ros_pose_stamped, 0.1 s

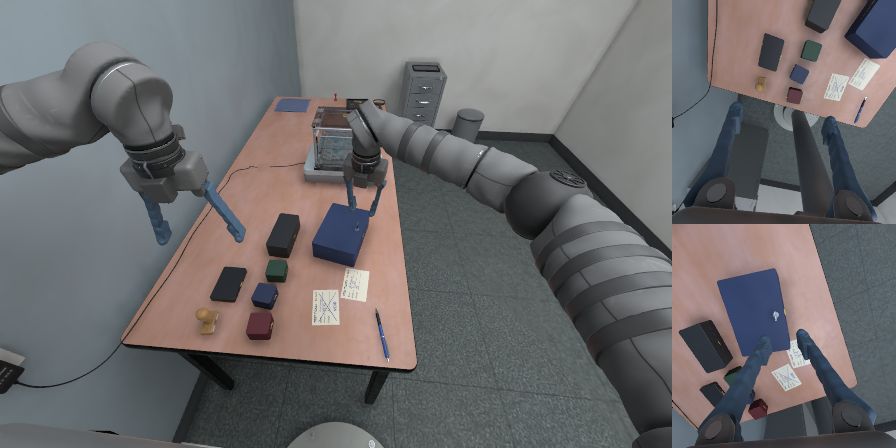R 647 -11 197, 10 -2 -99, -24 -97 0, 40. L 397 289 327, 0 0 -100, 15 -99 0, 124. Camera 100 8 688, 69 7 -72, 10 -99 0
right_pose: {position: {x: 0.6470, y: -0.0112, z: 0.1970}, orientation: {x: 0.991, y: -0.123, z: 0.053, w: 0.006}}
right_gripper: {position: 0.0400}
left_pose: {position: {x: 0.3972, y: 0.2892, z: 0.3266}, orientation: {x: 0.997, y: 0.073, z: 0.000, w: 0.000}}
left_gripper: {position: 0.1240}

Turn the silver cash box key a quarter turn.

right_pose: {position: {x: 0.6420, y: -0.0130, z: 0.2075}, orientation: {x: 0.991, y: -0.123, z: 0.049, w: 0.007}}
left_pose: {position: {x: 0.3973, y: 0.2892, z: 0.3265}, orientation: {x: 0.997, y: 0.074, z: 0.000, w: 0.000}}
